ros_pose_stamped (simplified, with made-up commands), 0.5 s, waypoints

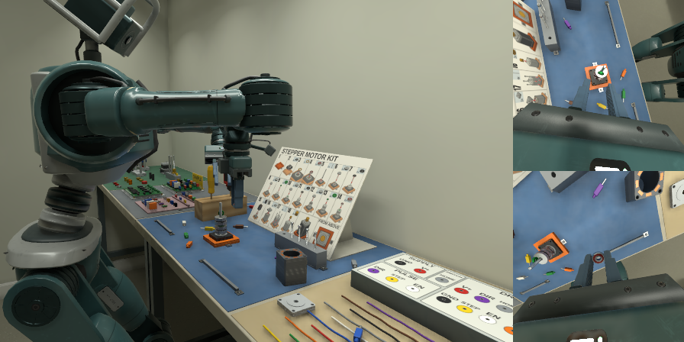R 354 -71 163, 0 -1 -100, 0 -100 1, 21. L 365 154 175, -9 -58 -81, -99 15 0, 30. Base. Camera 144 -908 386, 30 94 -16, 95 -30 1
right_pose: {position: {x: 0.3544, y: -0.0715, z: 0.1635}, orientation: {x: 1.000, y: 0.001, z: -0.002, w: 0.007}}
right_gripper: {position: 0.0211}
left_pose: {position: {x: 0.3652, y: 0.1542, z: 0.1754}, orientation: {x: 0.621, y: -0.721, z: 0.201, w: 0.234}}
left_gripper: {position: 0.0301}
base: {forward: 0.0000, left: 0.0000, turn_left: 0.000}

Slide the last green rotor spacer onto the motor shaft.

right_pose: {position: {x: 0.3544, y: -0.0717, z: 0.1638}, orientation: {x: 1.000, y: 0.001, z: -0.002, w: 0.006}}
right_gripper: {position: 0.0160}
left_pose: {position: {x: 0.3505, y: 0.1145, z: 0.1174}, orientation: {x: 0.578, y: -0.729, z: 0.233, w: 0.282}}
base: {forward: 0.0000, left: -0.0002, turn_left: 0.000}
